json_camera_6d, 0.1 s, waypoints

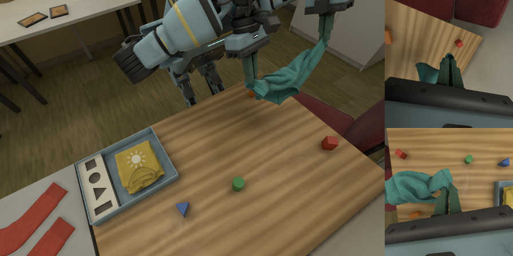R 161 -137 521, 27 79 55, -77 52 -37, 4. L 420 -290 608, 27 79 55, 54 35 -77, 3. Base. Camera 1456, -6 -56 -83
{"right": {"position": [0.161, -0.137, 0.521], "rotation": [0.576, 0.324, -0.750, -0.772, 0.518, -0.369], "gripper": 0.004}, "left": {"position": [0.420, -0.290, 0.608], "rotation": [0.799, -0.503, 0.329, 0.537, 0.352, -0.766], "gripper": 0.003}, "base": [0.000, 0.000, 0.000]}

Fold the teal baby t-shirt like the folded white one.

{"right": {"position": [0.157, -0.138, 0.516], "rotation": [0.549, 0.331, -0.768, -0.791, 0.503, -0.349], "gripper": 0.007}, "left": {"position": [0.420, -0.293, 0.604], "rotation": [0.810, -0.493, 0.318, 0.519, 0.350, -0.779], "gripper": 0.000}, "base": [0.000, 0.000, 0.000]}
